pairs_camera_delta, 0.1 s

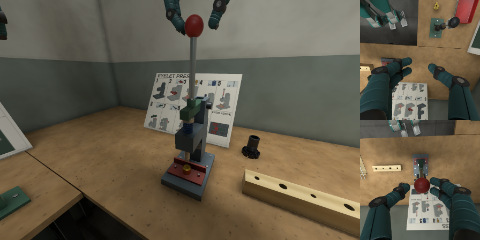R 30 -173 209, 1 92 40, -91 -16 39, 40, tips 0 -29 146, 12 28 146, -12 28 147. L -278 -128 162, 2 92 40, -90 -16 40, 33, tips 0 25 145, 12 -24 147, -12 -25 147. Base. Head 11 23. Camera 284, 0 -92 -39

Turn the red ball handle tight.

R: position x=+0 y=+1 z=+1 rotation rx=-0.5 ry=-26.7 rz=-11.3 grip=-1 thumb thumb_x=+0 thumb_y=+0 thumb_z=+0 index index_x=+0 index_y=+0 index_z=+0 middle middle_x=+0 middle_y=+0 middle_z=+0 | L: position x=+0 y=+1 z=+0 grip=+1 thumb thumb_x=+0 thumb_y=+0 thumb_z=+0 index index_x=+0 index_y=+0 index_z=+0 middle middle_x=+0 middle_y=+0 middle_z=+0 | base forward=+0 left=+0 turn_left=+0.0
